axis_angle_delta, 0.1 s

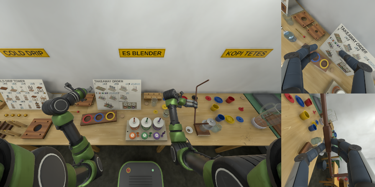R 520 -406 225, -18 -96 -20, -32 -13 94, 11, tips 0 -14 145, 12 14 146, -12 14 146. L 525 364 364, 63 25 -74, 59 -77 25, 55, tips 0 37 145, 12 -35 147, -12 -35 147. Base. Head 0 52. Camera 109 0 896, 62 0 -79, 0 -100 0

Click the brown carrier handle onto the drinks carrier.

right position: -2.0 1.1 3.1; rotation: -0.59 0.58 0.56 15.6; gripper: 0.0; thumb: 0.0 1.5 -0.6; index: 0.0 -1.1 -0.4; middle: 0.0 -1.1 -0.4
left position: 0.0 0.0 0.0; gripper: 5.5; thumb: 0.0 0.0 0.0; index: 0.0 0.0 0.0; middle: 0.0 0.0 0.0
base: 0.0 0.0 0.0
